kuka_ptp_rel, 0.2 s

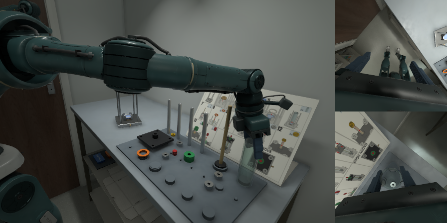R joints 96 105 -104 58 -95 68 -150, 190 -821 133, 7 -27 -96, -97 -25 0, 48. L joints 109 39 -82 108 -70 104 -107, 393 137 338, 0 0 -100, 0 -100 0, 110. Torso joints 490. Base. Camera -299 -676 412, 91 22 -36, 25 -97 3

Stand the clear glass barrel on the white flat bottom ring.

R: PTP_REL {A1 -0.35, A2 0.39, A3 2.44, A4 0.58, A5 -1.13, A6 1.76, A7 0.02}
R: GRIP(43.7)
L: PTP_REL {A1 0.00, A2 0.11, A3 0.02, A4 0.08, A5 0.01, A6 -0.01, A7 -0.02}
